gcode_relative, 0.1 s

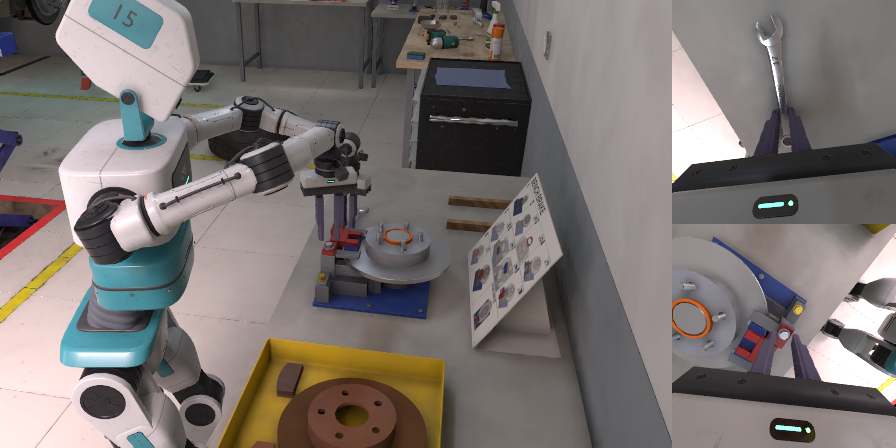R 464 99 163, 0 0 -100, -98 -17 0, 28. L 535 426 12, 1 0 -100, 89 -45 0, 16. Base. Camera 409 -1257 909, 5 88 -47, 100 -5 0

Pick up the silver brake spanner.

T1 G91 G1 X0.6 Y-14.4 Z3.0
T2 G91 G1 X-1.2 Y-3.9 Z12.0 A0.0 B0.0 C0.0 S0.5
